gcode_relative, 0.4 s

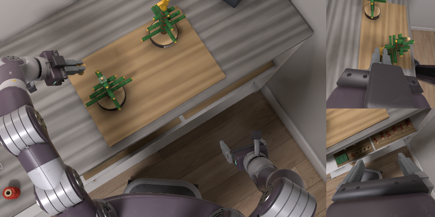R 332 -227 971, 56 20 -80, 35 -94 0, 94. L 525 292 1032, 33 -63 -70, -89 -46 1, 10. Base. Camera 148 8 2163, 22 1 -97, 7 -100 1

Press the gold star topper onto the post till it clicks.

T1 G91 G1 X0.2 Y-0.3 Z-0.1
T2 G91 G1 X-20.3 Y-47.8 Z69.3 A-0.4 B-0.2 C-4.9 S0.0
